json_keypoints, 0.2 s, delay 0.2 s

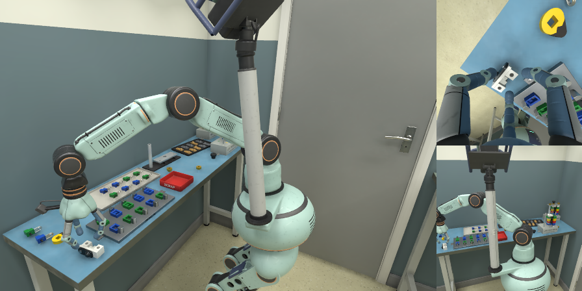R 333 531 55, 0 0 -100, 24 -97 0, 50, tips 0 -33 147, 28 17 147, -28 17 146. Base. Camera -291 897 597, 41 -84 -36, -89 -45 3
{"arm": {"points": [332.0, 531.0, 174.8, 324.1, 565.4, 54.9, 341.0, 497.6, 54.7], "thumb": [0.0, -33.2, 146.5], "index": [28.3, 16.6, 146.8], "middle": [-28.3, 16.6, 146.3]}, "base": [0.0, 0.0, 0.000]}

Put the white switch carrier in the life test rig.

{"arm": {"points": [338.1, 532.7, 145.4, 330.3, 561.1, 25.5, 346.7, 505.0, 25.4], "thumb": [0.0, -24.2, 146.5], "index": [20.3, 12.1, 146.8], "middle": [-21.4, 12.1, 146.3]}, "base": [0.0, -0.2, 0.000]}
